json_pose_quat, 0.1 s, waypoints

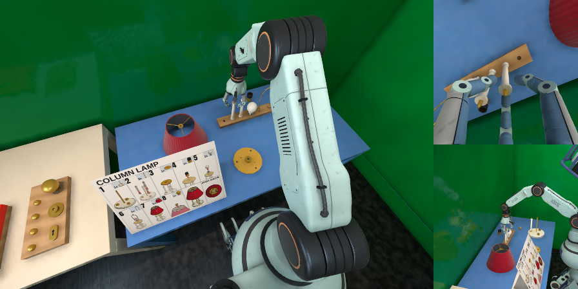R 580 -84 144, 0 1 -100, 83 56 0, 36, tips 0 -26 147, 22 13 147, -22 13 147. Base. Head -18 61. Camera 35 189 793, 46 -15 -87, -31 -95 0
{"arm": {"position": [0.580, -0.084, 0.144], "rotation": [0.002, -0.469, -0.883, -0.003], "gripper": 0.036, "thumb": [0.000, -0.026, 0.147], "index": [0.022, 0.013, 0.147], "middle": [-0.022, 0.013, 0.147]}, "base": [0.000, 0.000, 0.000], "head": [-0.319, 1.059]}

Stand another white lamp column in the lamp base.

{"arm": {"position": [0.581, -0.084, 0.140], "rotation": [0.000, -0.464, -0.886, -0.002], "gripper": 0.032, "thumb": [0.000, -0.023, 0.147], "index": [0.019, 0.011, 0.147], "middle": [-0.019, 0.011, 0.147]}, "head": [-0.316, 1.059]}
